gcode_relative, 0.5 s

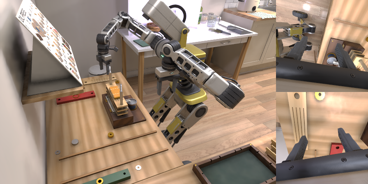R 432 -204 922, 0 0 -100, -31 95 0, 74. L 241 280 1023, 0 0 -100, 100 2 0, 67. Base. Camera 650 957 1539, -30 -77 -56, -94 35 2

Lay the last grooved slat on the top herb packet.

T1 G91 G1 X-1.1 Y-60.3 Z-36.8 A0.0 B0.1 C-13.3 S73.7
